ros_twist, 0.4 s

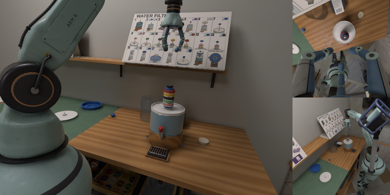R 490 -244 496, -1 1 -100, -76 -65 0, 48, tips 0 -32 146, 28 16 147, -27 16 146. Base. Camera -274 -409 484, 90 32 -29, 35 -94 5

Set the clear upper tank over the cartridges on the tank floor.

twist: {linear: {x: 0.000, y: 0.000, z: 0.000}, angular: {x: 0.00, y: 0.00, z: 0.00}}
gripper: {position: 0.048}
thumb: {thumb_x: 0.000, thumb_y: 0.000, thumb_z: 0.000}
index: {index_x: 0.000, index_y: 0.000, index_z: 0.000}
middle: {middle_x: 0.000, middle_y: 0.000, middle_z: 0.000}
cmd_vel: {linear: {x: 0.002, y: 0.075}, angular: {z: -0.006}}
